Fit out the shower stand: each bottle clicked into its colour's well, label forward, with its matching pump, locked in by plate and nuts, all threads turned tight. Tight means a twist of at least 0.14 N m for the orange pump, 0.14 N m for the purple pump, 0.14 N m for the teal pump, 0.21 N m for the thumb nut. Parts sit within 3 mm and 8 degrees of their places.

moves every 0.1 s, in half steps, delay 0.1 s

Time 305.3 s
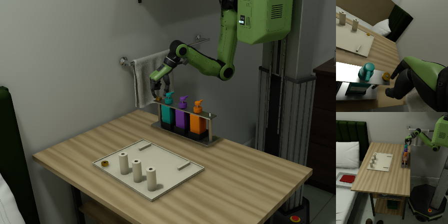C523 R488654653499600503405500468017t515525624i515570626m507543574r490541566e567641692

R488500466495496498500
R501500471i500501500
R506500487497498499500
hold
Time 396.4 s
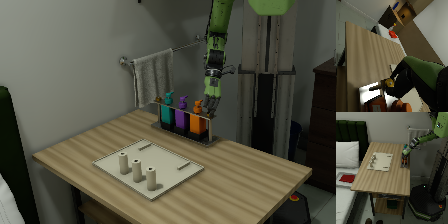C523 R538655595476597501495500400012t515527624i516565625m506543570r490540562e559601691

Ri501489497m500500497r500500497
R500500500500508494500t502513497i501488497m500500497
R497500499500524483500m500500497r500501497
R496498500497536475500t503514496i502487496m500500497
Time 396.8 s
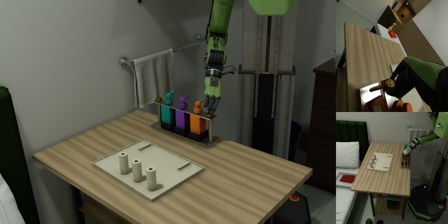C523 R538655595479598501491499400012t514528624i515565625m506543566r490540559e559601691

R494498500496542474500t504516495i503485495r500501498
R494500500493542473500t505518495i503484495m500501498r500501498
R494500500490542474500t505519494i502482494
R494500502487542473500t505520494i502482494m500501499r500501499
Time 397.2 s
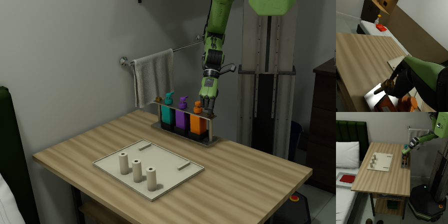C523 R538655595499600501463500407011t513528624i516564625m506544563r490542556e556601690

R493500505484542472500t506521493i502481493
R495500504487532477500t507523492i503480492
R496500501493516488500t509522493
hold
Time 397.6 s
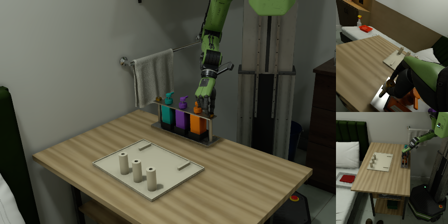C523 R538655595514598489441500419010t511530623i516564625m506545563r490543556e552599693

Ri503480493
R498498501500500500500
hold
Rt510522493
hold
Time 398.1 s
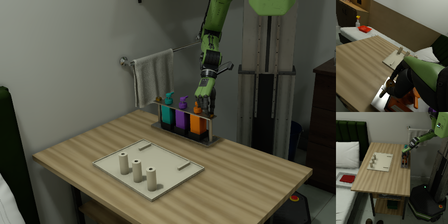C523 R538655595515598489441500420010t513530624i517564625m506545563r490543556e552599694

hold
Rt511522492
R497498499
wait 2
Rt508517495i501484495
Rt503506499i500495499
Rt500499500i500501500
Rt500498500i500502500
Rt500497500i500503500
hold
Ri501501500
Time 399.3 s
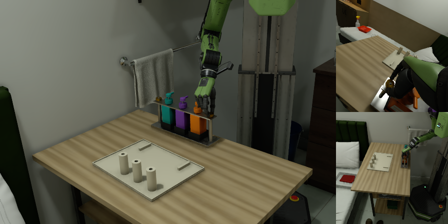C523 R538655595515598489440500420014t513526624i517567625m506545563r490543556e552599694

Ri500499500
Rt501499500i499500500m500499503r500499503
Ri499501500m500499507r500498506
R502500499501496502500t502499500i499502500m500499508r500498508
R504500499510478515500m500500506
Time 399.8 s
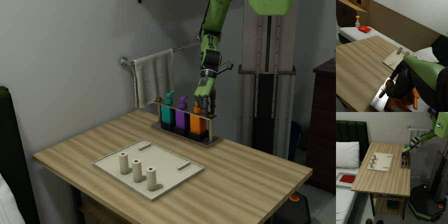C523 R537655595515598489440500420016t513525624i516568625m506544566r490541559e552599694

R505500496518458529500t501499500i499501500m500500504r500500504
R507498495519448536500
R507498497514446535500m500500502r500500502
R508500499510444535500
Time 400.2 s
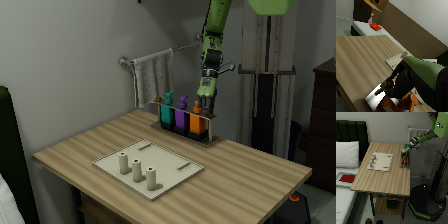C523 R538655595499600500462500408017t515524624i515570625m507543573r490541565e554601691

R509502501505448535500
R507502501503466523500
hold
hold
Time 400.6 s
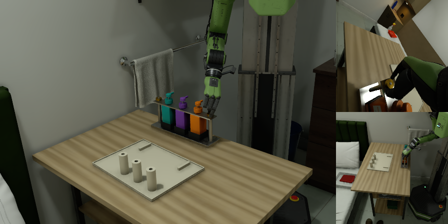C523 R538655595477597501494500400018t515524624i515570625m507543574r490540566e559601691

hold
hold
hold
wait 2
R503494501
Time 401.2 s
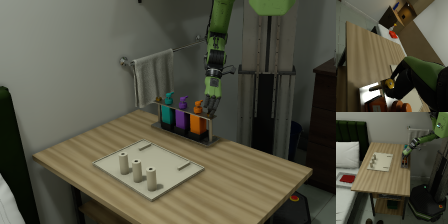C523 R538655595476597501495500400018t515524624i515570625m507543574r490540566e559601691

R503488503
R503482503502502499500
R501480502501504497500
R499480498499504498500
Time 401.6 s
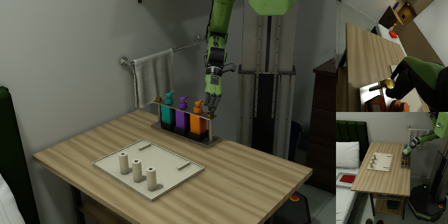C523 R539652596477597502494500400018t515524624i515570625m507543574r490540566e559601691

R499486498499504498500
hold
R500498500
hold
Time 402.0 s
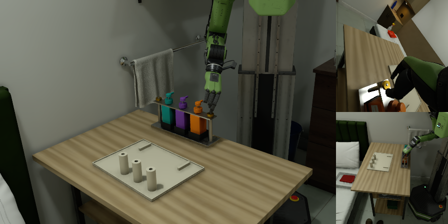C523 R539650595478598502492500400018t515524624i515570625m507543574r490540566e558601691

hold
Rt500499501i500502501m500500502
Rt500491502i501511502m499501512
Rt500479502i501522502m498514534
Rt500470499i505529499m498542546
Rt501473497i508524497m499554538
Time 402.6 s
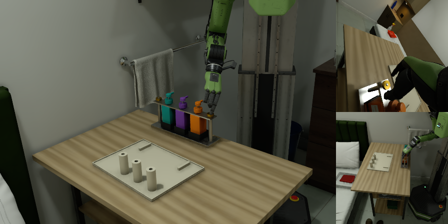C523 R539650595478598502492500400043t514510626i516587628m505549599r490540566e558601691

Rm502548517
Rm502527502
hold
hold
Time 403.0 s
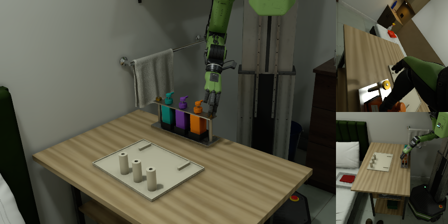C523 R539650595478598502492500400096t515488623i523604625m506604626r490540566e558601691

R500500500500502500500t500508501i500492500m500492500
R498500501t500511501i500489500m500488500
R497502499t500515501i500489500m500488500
R500504500t499512500i500489500m500488500
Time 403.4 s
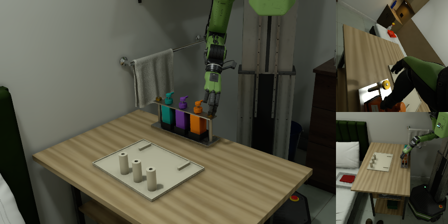C523 R538650595478598502492500400083t516497624i523594625m506596625r490540566e558601691

R500504500500500500500t499512500i500488500m500488500
R500504500t500513500i500489500m500488500
R500506500t500512500i500489500m500488500
R500506500t500511500i500495500m500489500
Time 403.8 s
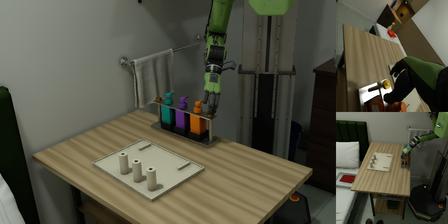C523 R538651595478598502492500400054t515513624i523581625m506582625r490540566e558601691

R500504500t500502500i500495500m500495500
R500504500t500502500i500496500m500496500
R500506500i500498500m500499500
R500506500t501509498i500496499m500495498r500500498
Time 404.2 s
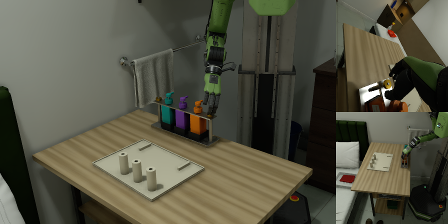C523 R538652595478598502492500400040t515519625i523574626m506573625r490540566e558601691

R500504500t500502500i500498500m500499500r500499500
R500504500t501509498i500494499m500495499r500500498
R502504499t500498501i500501500m500502501r500500501
R502504499
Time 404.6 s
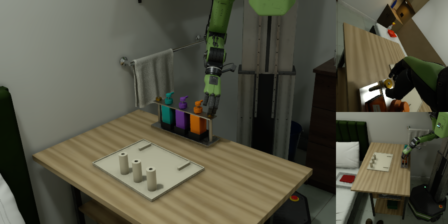C523 R538653595478598502492500400029t516525623i523569625m506569624r490540565e558601691

R500506500
R500508500
R500508500
R500506500
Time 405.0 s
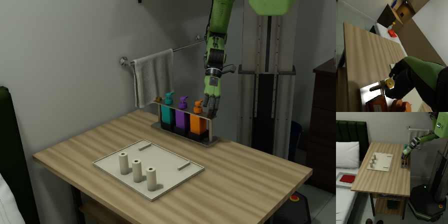C523 R538654595479598502492500400035t515522625i523572625m506572625r490540566e558601691

R500506500
R500506500
hold
hold
